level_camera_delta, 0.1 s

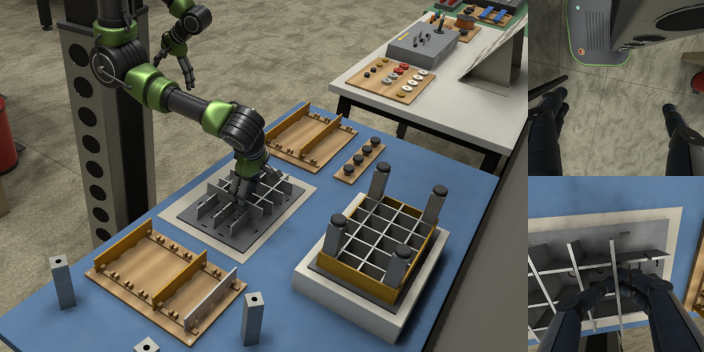R 23 763 922, -10 99 -6, -54 -10 -84, 0, tips 0 -7 144, 12 7 146, -12 7 146. L -239 744 1513, -10 99 4, -90 -10 41, 126, tips 0 75 145, 12 -74 147, -12 -74 147. Base. Camera 822, 6 60 80, 100 -9 0

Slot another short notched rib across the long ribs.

R500505500501500499500t500523486i500479489m500479488 L500500500 B500500500
